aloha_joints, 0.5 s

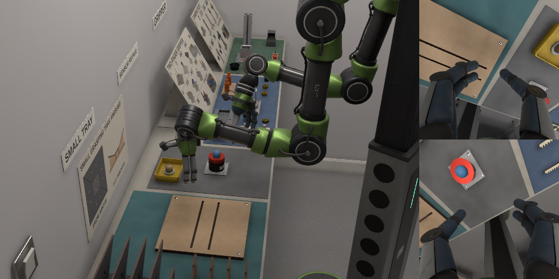R joints -36 4 103 31 -86 127, 404 79 153, 0 -4 -100, 6 -100 4, 84, tips 0 -51 146, 12 50 147, -12 50 147. L joints 29 -6 109 34 -89 114, 418 350 117, -5 4 -100, 75 -65 -7, 37, tips 0 28 146, 12 -26 146, -12 -27 147. Torso joints 792. Base. Camera -560 1462 1170, 53 -66 -53, -78 -62 0
[0.510, -0.110, 1.906, 0.589, -1.556, 1.984, 0.30, 0.000, 0.028, 0.146, 0.012, -0.026, 0.146, -0.012, -0.027, 0.147, -0.633, 0.076, 1.802, 0.538, -1.494, 2.210, 0.67, 0.000, -0.051, 0.146, 0.012, 0.050, 0.147, -0.012, 0.050, 0.147, 0.792, 0.000, 0.000, 0.000]

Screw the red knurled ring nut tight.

[0.509, -0.110, 1.907, 0.588, -1.556, 1.984, 0.30, 0.000, 0.028, 0.146, 0.012, -0.026, 0.146, -0.012, -0.027, 0.147, -0.630, 0.055, 1.828, 0.539, -1.505, 2.212, 0.67, 0.000, -0.051, 0.146, 0.012, 0.051, 0.147, -0.012, 0.051, 0.147, 0.792, 0.000, 0.000, 0.000]
